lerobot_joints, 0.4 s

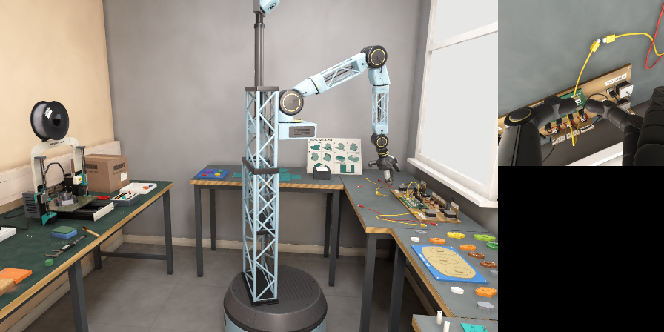R joints 7 57 6 116 9 -16 -63, 706 -7 106, 38 2 -92, 60 75 27, 14, tips 0 -20 158, 30 123 158, 0 18 160, -30 124 157. Torso joints 739. Base. Camera -506 -1774 635, 19 96 -21, 98 -19 0
{"j1.pos": 6.9, "j2.pos": 57.4, "j3.pos": 6.4, "j4.pos": 115.9, "j5.pos": 9.2, "j6.pos": -15.5, "j7.pos": -62.9, "grip.pos": 9, "thumb_x.pos": 0.0, "thumb_y.pos": -19.5, "thumb_z.pos": 157.5, "index_x.pos": 30.3, "index_y.pos": 123.4, "index_z.pos": 158.2, "middle_x.pos": 0.0, "middle_y.pos": 17.9, "middle_z.pos": 160.0, "ring_x.pos": -30.3, "ring_y.pos": 124.3, "ring_z.pos": 157.4, "t1.pos": 739.1, "forward.pos": 0.0, "left.pos": 0.0, "turn_left.pos": 0.0}

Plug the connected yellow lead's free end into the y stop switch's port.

{"j1.pos": -4.5, "j2.pos": 59.8, "j3.pos": -0.1, "j4.pos": 107.3, "j5.pos": 23.4, "j6.pos": 6.0, "j7.pos": -48.0, "grip.pos": 10, "thumb_x.pos": 0.0, "thumb_y.pos": -20.1, "thumb_z.pos": 157.7, "index_x.pos": 30.3, "index_y.pos": 125.1, "index_z.pos": 157.2, "middle_x.pos": 0.0, "middle_y.pos": 18.1, "middle_z.pos": 159.9, "ring_x.pos": -30.3, "ring_y.pos": 125.2, "ring_z.pos": 156.6, "t1.pos": 738.4, "forward.pos": 0.0, "left.pos": 0.0, "turn_left.pos": 0.0}
